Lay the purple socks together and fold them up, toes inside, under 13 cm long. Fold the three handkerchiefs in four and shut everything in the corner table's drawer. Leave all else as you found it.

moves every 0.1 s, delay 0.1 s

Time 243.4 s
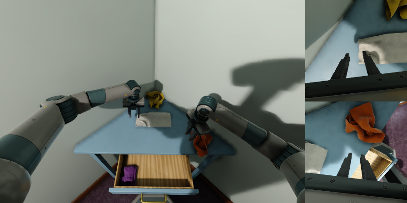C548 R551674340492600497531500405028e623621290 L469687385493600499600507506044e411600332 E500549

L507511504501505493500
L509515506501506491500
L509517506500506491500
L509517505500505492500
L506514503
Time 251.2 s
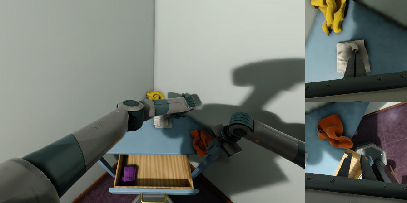C548 R573669315492600497531500405028e646606267 L526694386468591528594534497002e478602327 E500549

hold
hold
hold
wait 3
R498499499 L498498498
hold
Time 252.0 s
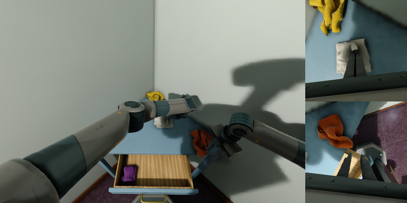C548 R573669315492600497531500405028e646606267 L526695386468590529594534497002e479602326 E500549

hold
hold
hold
L501500499500500499500
L503501499500500497500
L506501499500500495500
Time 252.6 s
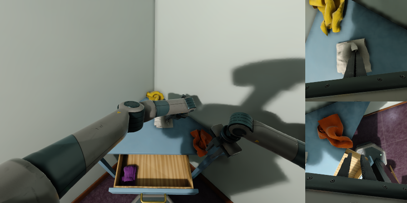C548 R572669315492600497531500405028e646606267 L526695386469591528594533497002e478602327 E500549

L507501498500500493510
L506501498500500493500
L504500499500500493513
L503499499500500493500
L502499499500500493500
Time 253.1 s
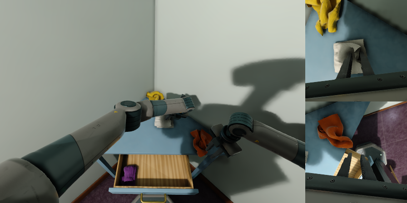C548 R572669315492600497531500405028e646606267 L529696386477593528597525497025e474603328 E500549

L504499499500500493500
L507499498500500493500
L509499498500500494500
L513499498500500494503
L515499498500500494500
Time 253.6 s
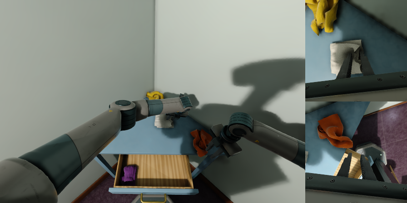C548 R572669315492600497531500405028e646606267 L532696386485595528599516497025e470603329 E500549

L516499498500500493500
L516497498499500493500
L516495498499500493500
L514492498499500493500
L512489497499500493500e497501501
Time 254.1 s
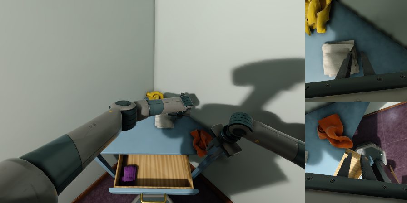C548 R572669315492600497531500405028e646606267 L538695385494596527600507497028e471603329 E500549

L505484497498500494500e491499504
L499480497497500496503e486497505
L491475498496500497500
L487472498496500497503
L483473498495500498500
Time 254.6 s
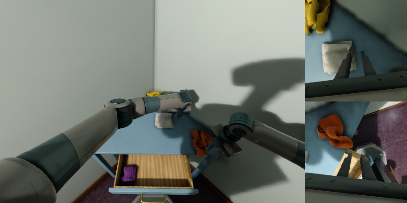C548 R572669315492600497531500405028e646606267 L538688385499597523600501497034e464602332 E500549

L480476499495500498504
L475483498494500499500
L469488499494500500505
L461493499493500500500
L455495499492500500504
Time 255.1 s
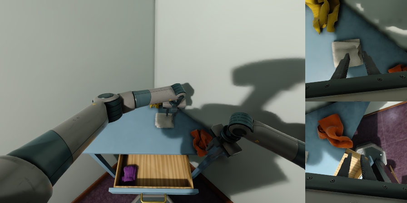C548 R572669315492600497531500405028e646606267 L529681385501599516600500497043e453599336 E500549

L452496499492500500500
L452496499492500500500
L460497499493500500500
L469497499495500500500
L481498499
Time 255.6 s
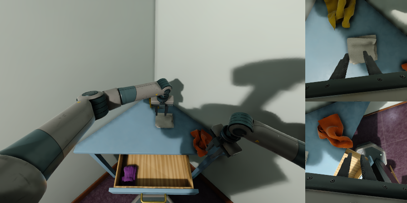C548 R573669315492600497531500405028e647606266 L512680385501600507600499497047e440598337 E500549

L490498499498500500503
hold
hold
L499499499
hold
hold
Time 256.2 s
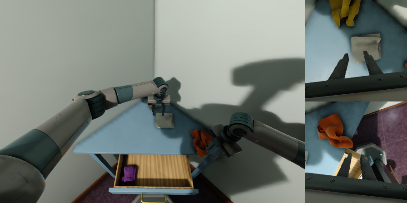C548 R573669315492600497531500405028e647606266 L510680385501600505600499497050e438598338 E500549

hold
L498504499500501499497
L497510499
L494520499500503497500
L493526499499504496496
L493529499499504495500e498519490
L495528500499503495500
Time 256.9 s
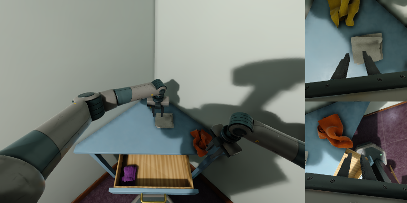C548 R573669315492600497531500405028e647606267 L509686385504600504600497494043e437602336 E500549

L496525500499502496500
L498522499500501497500
L499517499
L499515499500500498500
L499511499
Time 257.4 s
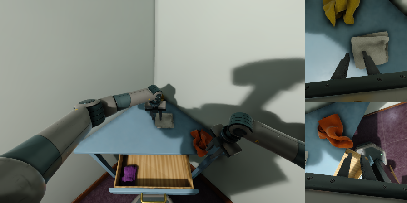C548 R573669315492600497531500405028e647606266 L508696385508600503599492492043e437607333 E500549

L499508499
hold
hold
L499501499
hold
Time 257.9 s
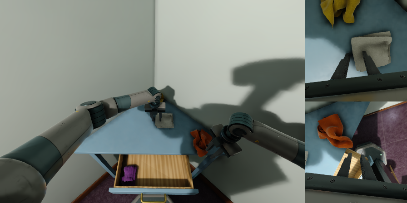C548 R573669315492600497531500405028e647606267 L508698386509600502599491492043e438608333 E500549

hold
L501501499500500500494
L502501499500500500488
R499499499 L504501498
L504500498501500499493
L505500498
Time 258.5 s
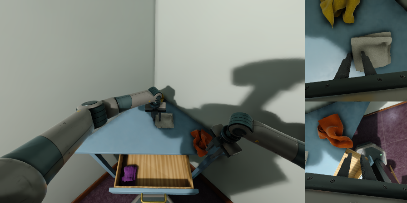C548 R573669315492600497531500405028e647606267 L509699386508600502599492492026e439607333 E500549

L504500499501500499490
L504500499500500499490
L503500499500500500495
L504500499
L504500499500500500495
